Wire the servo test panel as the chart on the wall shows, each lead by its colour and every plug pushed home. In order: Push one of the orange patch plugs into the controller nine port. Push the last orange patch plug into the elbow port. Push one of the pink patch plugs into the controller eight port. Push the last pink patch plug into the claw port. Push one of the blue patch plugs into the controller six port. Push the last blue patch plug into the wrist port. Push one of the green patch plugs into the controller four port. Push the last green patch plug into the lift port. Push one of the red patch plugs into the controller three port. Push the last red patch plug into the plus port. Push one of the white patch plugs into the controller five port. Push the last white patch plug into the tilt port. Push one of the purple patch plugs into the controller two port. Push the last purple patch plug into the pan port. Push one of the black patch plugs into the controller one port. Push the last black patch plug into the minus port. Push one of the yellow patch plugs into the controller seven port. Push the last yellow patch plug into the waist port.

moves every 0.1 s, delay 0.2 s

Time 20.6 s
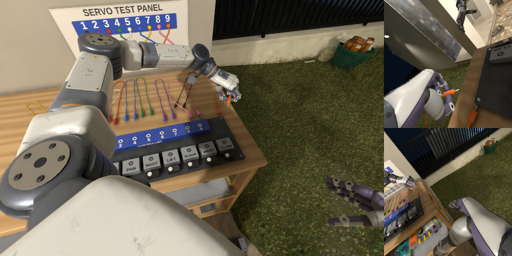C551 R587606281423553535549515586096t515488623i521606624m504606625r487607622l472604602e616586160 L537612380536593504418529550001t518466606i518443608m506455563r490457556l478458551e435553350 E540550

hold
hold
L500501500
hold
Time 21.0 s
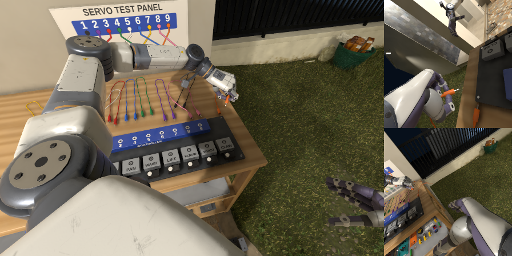C551 R587606281423553535549515586096t515488623i521606624m504606625r487607622l472604602e616585160 L536610379541591509423529557002t518466606i519443608m506455563r490457556l478458551e433553350 E540550

hold
hold
L500501500
hold
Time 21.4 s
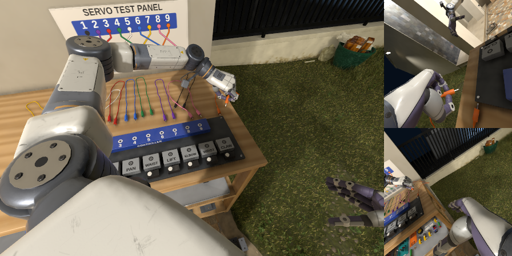C551 R587606281423553535549515586096t515488623i521606624m504606625r487607622l472604602e616585160 L536610379541591508423530557002t518466606i519443608m506455563r490457556l478458551e433553350 E540550

hold
hold
L492495494505505496500
L484490489511509491500
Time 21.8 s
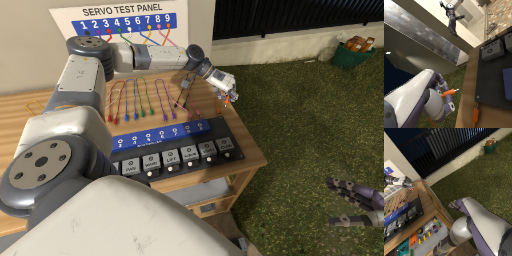C551 R587606281423553535549515586096t515488623i521606624m504606625r487607622l472604602e616585160 L536611379541591508423530557002t518466606i519443608m506455563r490457556l478458551e433553350 E540550

L477489484516512488500t501495497i501506497
L475489481518513486500
L473492480518514486500t501493497i502507496
L473495480518515486500t501492496i502509495
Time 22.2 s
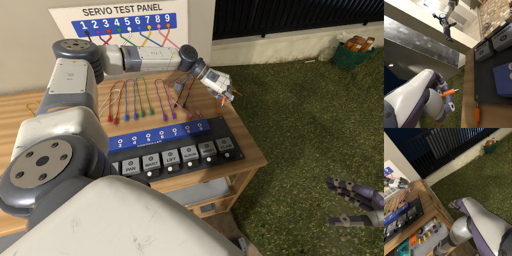C551 R587606281423553535549515586096t515488623i521606624m504606625r487607622l472604602e616585160 L530607374554582518435527571001t518466606i519443608m506455563r490457556l478458551e420555344 E540550

L472498480518515486500t501490495i502510494
L472501480518515486500t501489495i501511494
L473505480518515486500t501488494i502512493
L476509482517513487500
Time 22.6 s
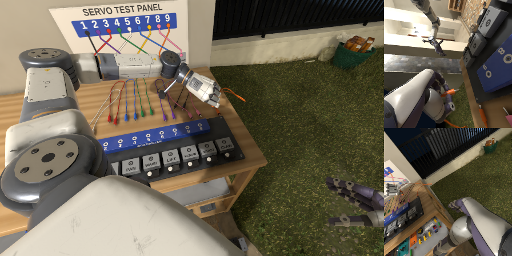C551 R587606281423553535549515586096t515488623i521606624m504606625r487607622l472604602e616585160 L517604365575561525459514590001t518465605i519443607m506455563r490457556l478458551e407556335 E540550

L481515486513510490500t502486493i503513492
L486521490508507494500t501490496i502510495
L492522495504504497500t500494498i501506497
L497520498
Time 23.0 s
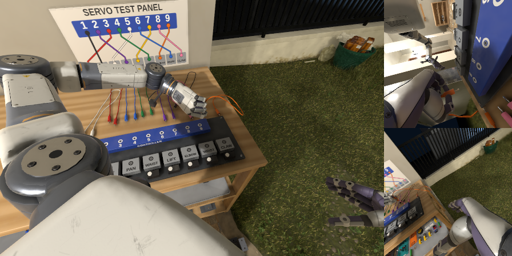C551 R587606281423553535549515586096t515488623i521606624m504606625r487607622l472604602e616585160 L510609358586545523474500597001t518465606i519444608m506455563r490457556l478458551e401556330 E540550

L500514500
L500508500t501494497
hold
hold
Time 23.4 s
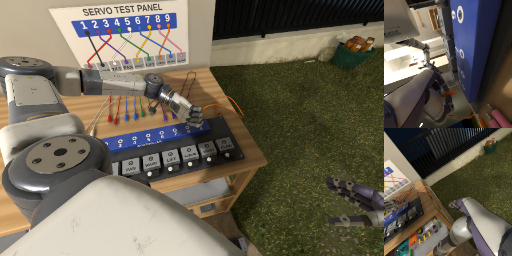C551 R587606281423553535549515586096t515488623i521606624m504606625r487607622l472604602e616585160 L509615358587543522475499597001t517466606i518443608m506455563r490457556l478458551e402557331 E540550

L500500500
hold
hold
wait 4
L500501499499500499500
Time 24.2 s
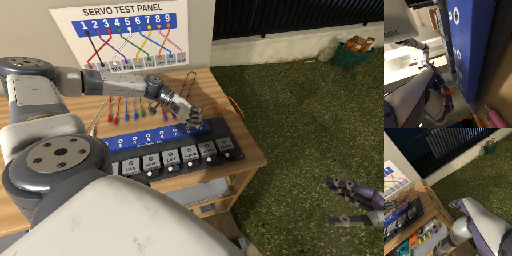C551 R587606281423553535549515586096t515488623i521606624m504606625r487607622l472604602e616585160 L509615358587544522475499597001t518466606i518443608m506455563r490457556l478458551e402557331 E540550

L500503499498500498500
L500505499498500498500
L500505499
L500506500
L499506500
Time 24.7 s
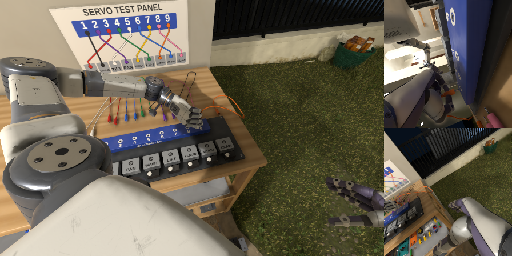C551 R587606281423553535549515586096t515488623i521606624m504606625r487607622l472604602e616585160 L509617357588542521476502597001t518466606i518443608m506455563r490457556l478458551e402558331 E540550

L499504500
hold
Lt502492497i502508496
Lt502491496i502509495
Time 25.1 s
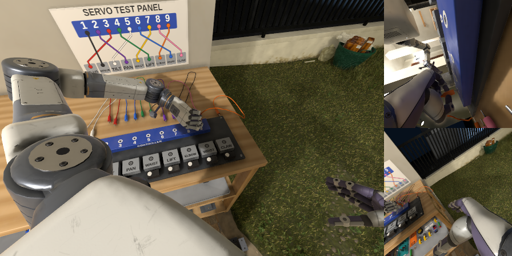C551 R587606281423553535549515586096t515488623i521606624m504606625r487607622l472604602e616586160 L509618357588542521476502597001t517466606i518443608m506455563r490457556l478458551e403558332 E540550

Lt502488494i502512493
L499502501t503484491i503516490
L499503502t503482490i502518488
L498504504500500500500
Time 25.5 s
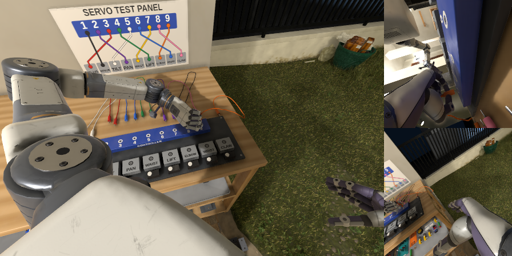C551 R587606281423553535549515586096t515488623i521606624m504606625r487607622l472604602e616585160 L509618357588542521476502597001t518465606i522443608m506455563r490457556l478458551e403558332 E540550

L499505502
L499506502
L499507502
L499507502
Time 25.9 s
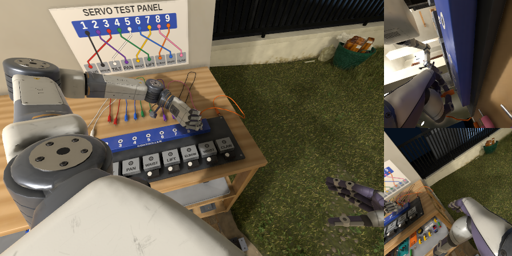C551 R587606281423553535549515586096t515488623i521606624m504606625r487607622l472604602e616585160 L508620358588542521476502597000t517465606i518443608m506455563r490457556l478458551e403559332 E540550

L499508502
L499509502
L499510502
L499510502
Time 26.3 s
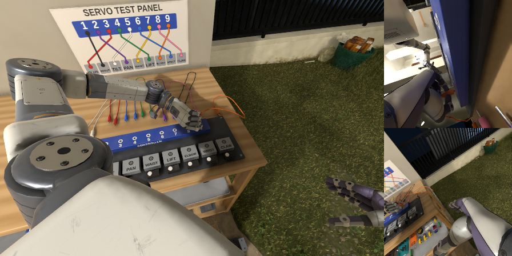C551 R587606281423553535549515586096t515488623i521606624m504606625r487607622l472604602e616586161 L508620358588542521476502597000t516465605i518443608m506455563r490457556l478458551e403559333 E540550

L499507502
hold
hold
L499504501
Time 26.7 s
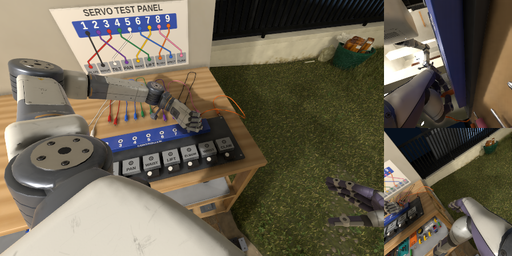C551 R587606281423553535549515586096t515488623i521606624m504606625r487607622l472604602e616586161 L508622358588542521476502597000t516464605i518443608m506455563r490457556l478458551e404560333 E540550

L499501501
L499500501
hold
hold
Lt502491496i502510495
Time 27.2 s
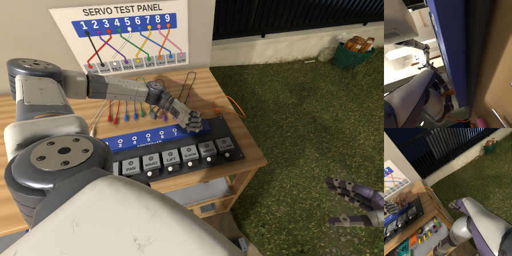C551 R587606281423553535549515586096t515488623i521606624m504606625r487607622l472604602e616586160 L508621358588542521476502597000t517465606i518443608m506455563r490457556l478458551e403559332 E540550

Lt499500500i500501500
Lt500502500i500498500
Lt500505501i499496499
Lt500507501i499492499m500501503r500501502l500501501
Lt500505501i499493499m500501506r500504504l501503503
Lt501501500i500496500r500501505l500501504
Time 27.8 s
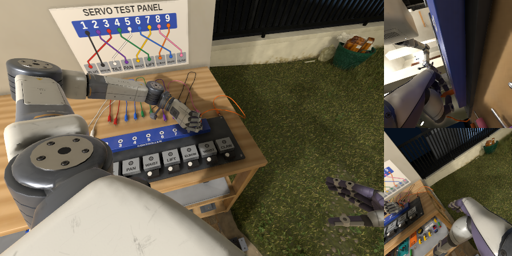C551 R587606281423553535549515586096t515488623i521606624m504606625r487607622l472604602e616585160 L508621358588542521476502597008t517470607i518438608m506456563r490457556l478458551e403559332 E540550

Lm500500506r500501503l500501503
L498499499i500501500m500500506r500499504l500499504
L493496498l501501504
L492489498r500499503l501501504
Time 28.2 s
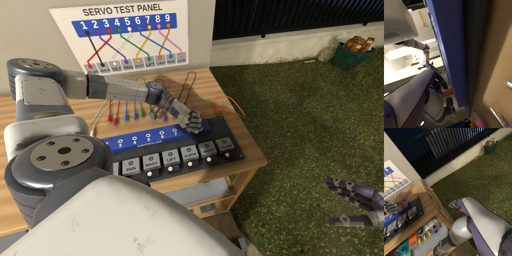C551 R587606281423553535549515586096t515488623i521606624m504606625r487607622l472604602e616585160 L508621358588542521476502597011t518471607i518434608m506457571r490459561l478460555e403559332 E540550

L495480499499499500500r500500502
L499471501496496502500
L501463504491491505500r500501501
L503461508486486507500r500501501
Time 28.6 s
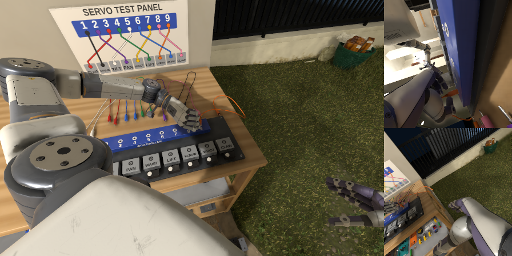C551 R587606281423553535549515586096t515488623i521606624m504606625r487607622l472604602e616585160 L506614357587544522473504596010t518471607i517435608m506457574r490459565l479461559e399556329 E540550

L505465515483482509500m500500501
L506473521482481510500
L507481525481481510500
L508488525481481509500
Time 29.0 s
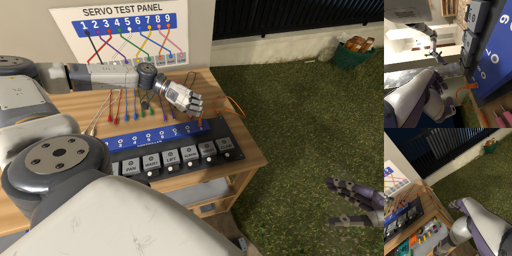C551 R587606281423553535549515586096t515488623i521606624m504606625r487607622l472604602e616585160 L507601362577557529453518587010t518471607i517435608m506457574r490460566l479461559e397554326 E540550

L508493525481480510500
L507497524481480510500
L506499523481480510500
L506500522481480510500
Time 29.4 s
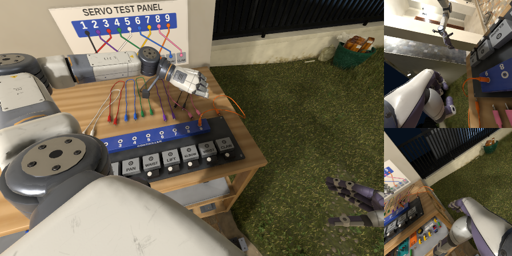C551 R587606281423553535549515586096t515488623i521606624m504606625r487607622l472604602e616585160 L509597374557577529426532560010t518471607i517435608m506457574r490460566l479461559e401555330 E540550

Re500500499 L505501521481480510500e513496511
L505503519481480510500
L505503519482480510500
L505505517482480510500
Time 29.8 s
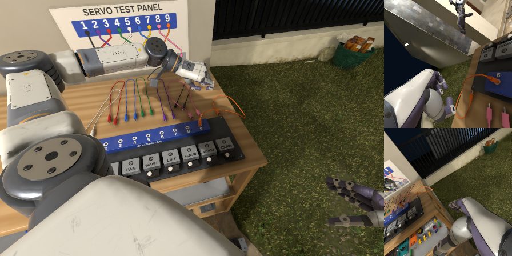C551 R587606281423553535549515586096t515488623i521606624m504606625r487607622l472604602e616585160 L510598382538591519409532526010t518471607i517435608m506457574r490460566l479461559e406554335 E540550

L504506517481480510500
L504508514481480510500
L503511512481480510500
L502512509482481510500
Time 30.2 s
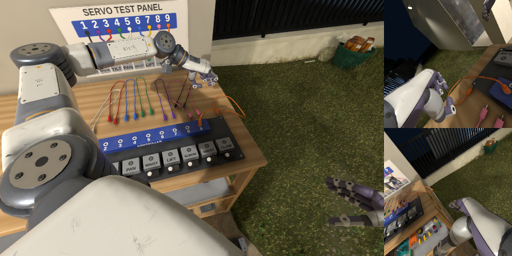C551 R587606281423553535549515586096t515488623i521606624m504606625r487607622l472604602e616585160 L511600388523597503403523496010t518471607i517435608m506457574r490460566l479461559e413552340 E540550

L501513507483482509500
L501513504487486507500
L501514501491491505500
L500512500496495503500
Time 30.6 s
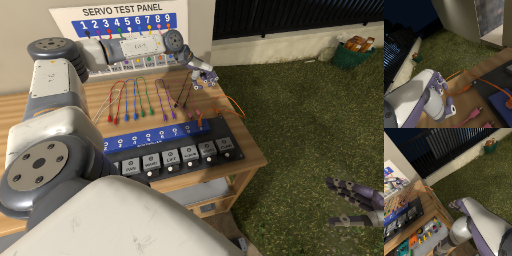C551 R587606281423553535549515586096t515488623i521606624m504606625r487607622l472604602e616585160 L512606391512598482406506466010t518471607i517435608m506457574r490460566l479461559e419552344 E540550

hold
hold
hold
L505505489496502499500
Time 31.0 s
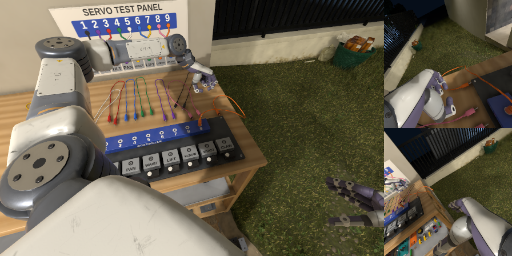C551 R587606281423553535549515586096t515488623i521606624m504606625r487607622l472604602e616585160 L512609391510597478408500460010t518471607i517435608m506457574r490460566l479461559e420552344 E540550

L511512478492503497500
L518526475488505496500
L522537481487506495500
L522541491489505496500e527518510
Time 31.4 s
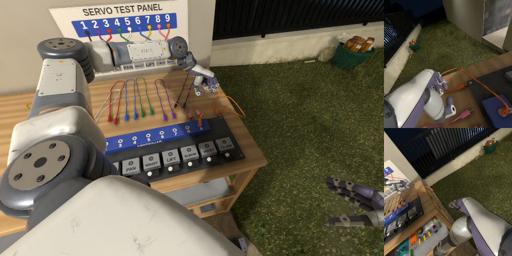C551 R587606281423553535549515586096t515488623i521606624m504606625r487607622l472604602e616585160 L515613385512595470407500463010t518471607i517435608m506457574r490460566l479461559e422554345 E540550

L518538500492503497500e528518509
L513529503
L509521503
L506514502500500500500
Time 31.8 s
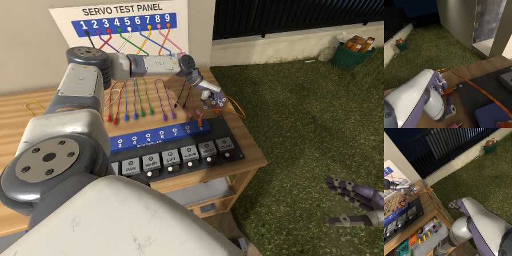C551 R587606281423553535549515586096t515488623i521606624m504606625r487607622l472604602e616585160 L523629381514589456405500469010t518471607i517435608m506457574r490460566l479461559e433562349 E540550

L504509502
L502505501
Lt499500500
hold
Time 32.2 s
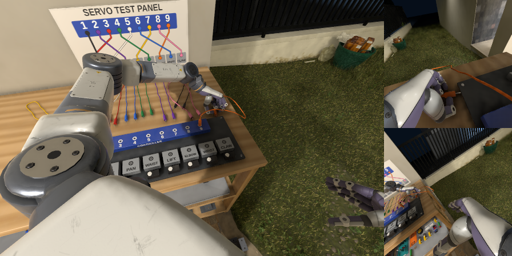C551 R587606281423553535549515586096t515488623i521606624m504606625r487607622l472604602e616586160 L526633383515588455405500469010t518471606i518435607m506457574r490460566l479461559e436564350 E540550

hold
hold
Lt498500500
L500502500500503500500i500499501
